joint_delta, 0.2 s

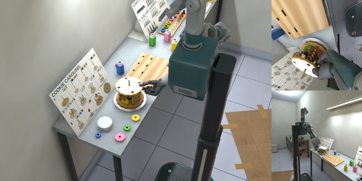R joints -22 60 -42 116 -58 -22 -83, 354 -170 119, 88 46 8, 6 5 -100, 0, tips 16 36 124, 17 54 125, 7 45 63, -10 43 56, -22 42 51. Torso joints 868. Base. Camera -202 1114 1530, 29 -63 -72, -92 -40 -2

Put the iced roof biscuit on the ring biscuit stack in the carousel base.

R497492503491487506507501t502517493i502489496m500500500r500499500l500500501
